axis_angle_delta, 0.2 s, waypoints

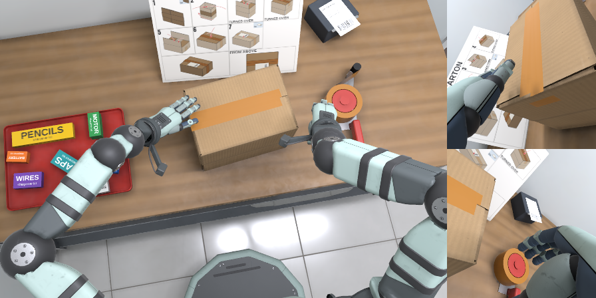R 507 -222 241, 1 -1 -100, 91 -41 1, 70, tips 12 -2 104, 18 80 105, 4 80 105, -10 81 102. L 566 117 208, 8 -4 -100, -62 78 -8, 25, tips 46 -87 63, 23 -121 81, 3 -129 85, -14 -120 84. Base. Camera 231 59 1222, 25 -5 -97, -18 -98 1

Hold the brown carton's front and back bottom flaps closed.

right position: 0.2 -1.7 0.4; rotation: -0.52 -0.14 0.84 2.0; gripper: 6.5; thumb: 0.1 0.5 0.0; index: 0.0 -0.3 0.0; middle: 0.0 -0.3 0.0; ring: 0.0 -0.2 0.0
left position: -2.9 -3.5 -0.7; rotation: -0.51 -0.36 0.79 14.6; thumb: 0.0 0.0 0.0; index: 0.0 0.0 0.0; ring: 0.0 -0.2 -0.3
base: 0.0 0.0 0.0
